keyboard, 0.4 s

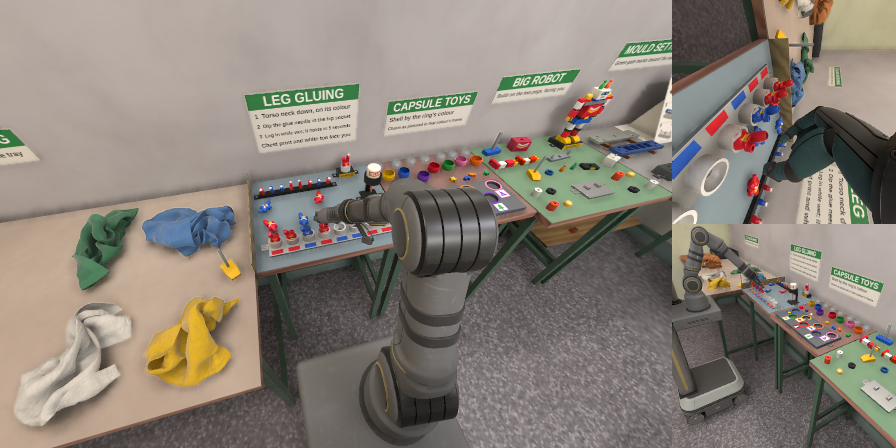R -29 547 519, -11 72 68, -99 -6 -9, 21, tips 12 16 105, 12 63 106, 6 37 62. Base. Head -15 48. Camera 1442, 0 74 67, 100 0 0

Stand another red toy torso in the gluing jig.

> d1 r1 w37 k17 e5 j1 index 1 -1 -1
